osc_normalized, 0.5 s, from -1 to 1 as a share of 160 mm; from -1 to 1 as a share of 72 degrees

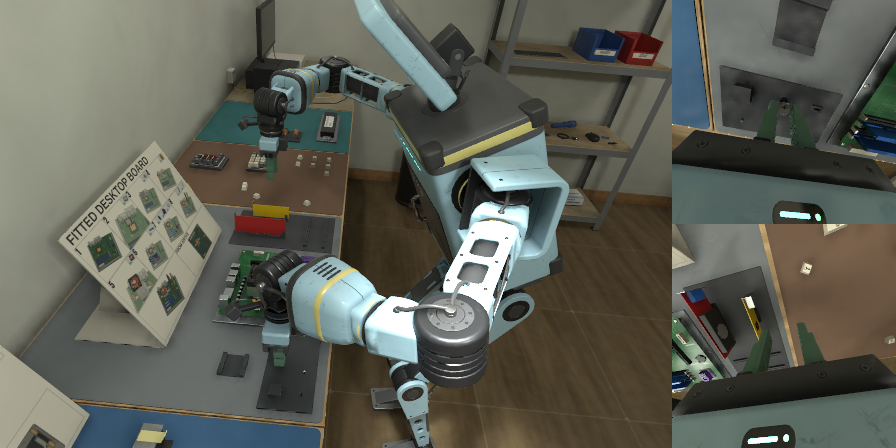R 474 -275 131, 0 0 -100, -21 -98 0, 36. L 472 317 41, 0 1 -100, -20 -98 -1, 18. Base. Camera 492 896 764, -15 -81 -57, -99 14 7

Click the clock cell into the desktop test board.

[0.000, 0.000, 0.000, 0.000, 0.000, 0.000, 0.34, -0.042, -0.446, 0.384, 0.000, 0.000, 0.000, 0.99, 0.000, 0.000, 0.000]
